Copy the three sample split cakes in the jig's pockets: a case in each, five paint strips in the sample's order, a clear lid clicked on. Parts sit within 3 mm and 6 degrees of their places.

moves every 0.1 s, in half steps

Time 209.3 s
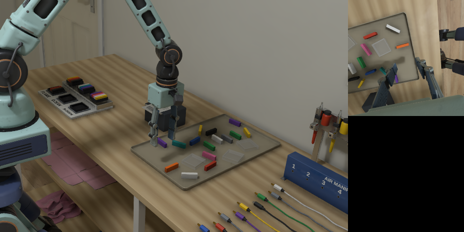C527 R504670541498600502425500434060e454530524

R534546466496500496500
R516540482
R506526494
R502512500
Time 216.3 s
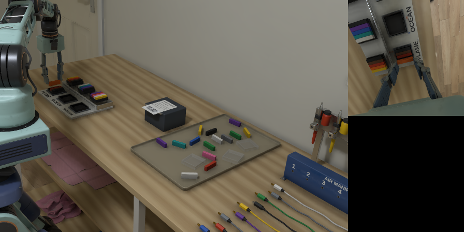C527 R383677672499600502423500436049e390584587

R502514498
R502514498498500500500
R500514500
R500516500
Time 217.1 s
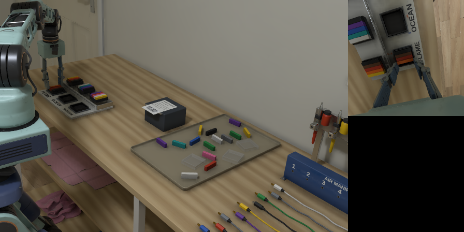C527 R383683672499600500423499436049e390591587

hold
hold
hold
R500500500500500500510
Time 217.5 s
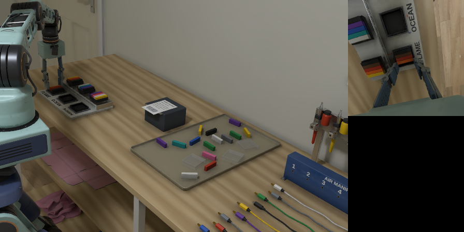C527 R383683672499600500423499436049e390591587

R500500500500500500508
hold
hold
hold
hold
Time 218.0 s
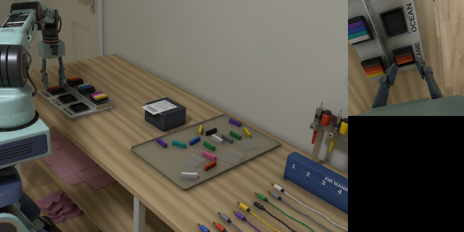C527 R383683672499600500423499436057e390591587

R500488500
R502474498500500500503
R502456498500498500500
R506442496500496500500
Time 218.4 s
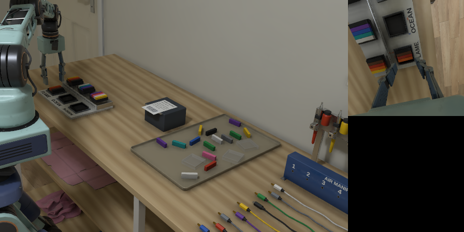C527 R384676672499600500424499435060e390587587

R524428490500494500500
R544424480500492500500
R566436470500492500500
R584458462498490500500e530424474
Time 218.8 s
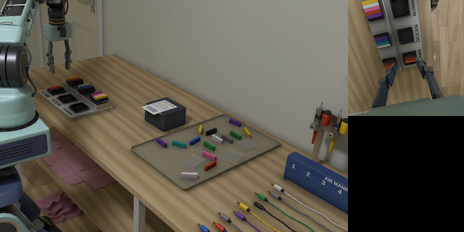C527 R395662667499600501428500431060e394568583

R596480456498490500500
R598494454498490500500
R600498454498488498500
R598500456500488498500
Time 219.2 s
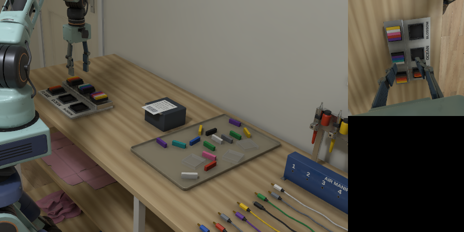C527 R416660656499600500434500424060e403556577

R598500454500488500500
R598500454498488500500
R598500456498488498500
R598500456500488498500
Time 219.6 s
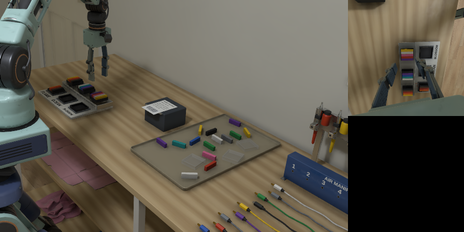C527 R438660646500600500442500419060e415549572

R598500454500488500500
R600498454500488500500
R598500454498488498500e542492482
R598500454498486498500e542496482
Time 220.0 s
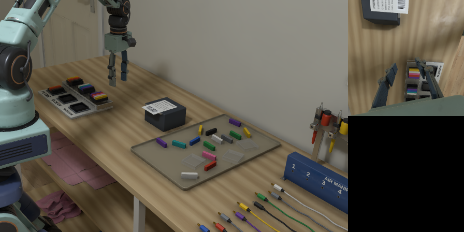C527 R459660635500600500450500413060e426546567

R598500456500486500500e548498480
R598500454500488500500
R596500454500488498500
R596500456500488498500
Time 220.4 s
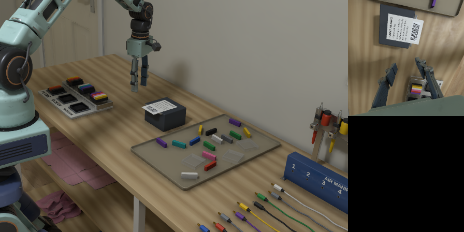C527 R480660625500600500459500409060e437546563

R600500454500488498500
R598500454500488500500
R596500454500488500500
R598500454500488498500
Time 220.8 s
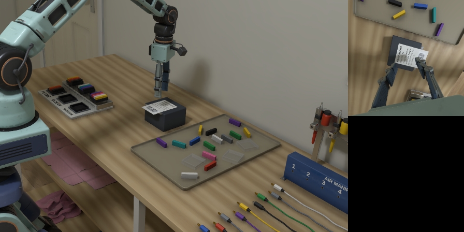C527 R502660615500600500468500405060e449549557

R598500454500488498500
R598500454500488500500
R598502454500490500500
R594508456500490498500
